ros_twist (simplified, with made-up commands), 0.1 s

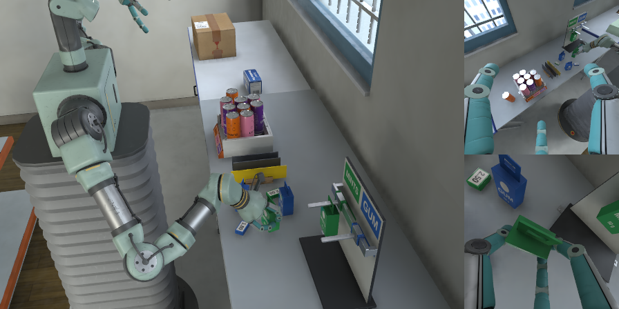R 542 -233 91, 63 18 -75, 28 -96 0, 40, tips 0 -59 149, 11 7 147, -10 7 147. L 229 378 549, 70 -42 -58, -26 -90 34, 142, tips 0 82 147, 71 -41 147, -71 -41 147. Base. Camera 347 -1238 1047, 7 82 -57, 99 -11 -4

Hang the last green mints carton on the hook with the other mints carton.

right_twist: {linear: {x: 0.035, y: -0.181, z: 0.103}, angular: {x: -0.01, y: -0.07, z: -0.53}}
right_gripper: {position: 0.026}
right_thumb: {thumb_x: 0.000, thumb_y: 0.000, thumb_z: 0.000}
right_index: {index_x: 0.000, index_y: 0.000, index_z: 0.000}
right_middle: {middle_x: 0.000, middle_y: 0.000, middle_z: 0.000}
left_twist: {linear: {x: 0.000, y: 0.000, z: 0.000}, angular: {x: 0.00, y: 0.00, z: 0.00}}
left_gripper: {position: 0.142}
left_thumb: {thumb_x: 0.000, thumb_y: 0.000, thumb_z: 0.000}
left_index: {index_x: 0.000, index_y: 0.000, index_z: 0.000}
left_middle: {middle_x: 0.000, middle_y: 0.000, middle_z: 0.000}
cmd_vel: {linear: {x: 0.000, y: 0.000}, angular: {z: 0.00}}
